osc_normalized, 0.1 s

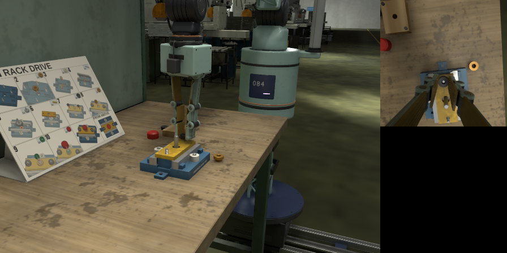R 963 -25 88, 0 0 -100, 25 97 0, 26. Base. Camera 1849 387 401, -87 -39 -30, -41 91 1

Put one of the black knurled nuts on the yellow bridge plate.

[-0.002, 0.006, -0.011, 0.000, 0.000, 0.000, 0.82, 0.000, 0.000, 0.000]
